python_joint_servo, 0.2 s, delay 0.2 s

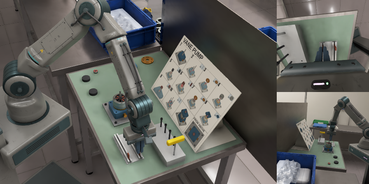R joints 36 44 -43 113 47 42 8, 224 -438 45, 1 0 -100, -89 46 -1, 3. Torso joints 510. Base. Camera -439 -954 1047, 60 47 -65, 63 -78 1
arm.servo_j([0.633, 0.774, -0.758, 1.971, 0.818, 0.733, 0.146])
arm.gripper.move(0.003)
torso.move(0.510)
base.move(0.000, 0.000, 0.000)

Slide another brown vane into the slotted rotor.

arm.servo_j([0.488, 0.686, -0.936, 1.967, 0.738, 0.878, 0.380])
arm.gripper.move(0.000)
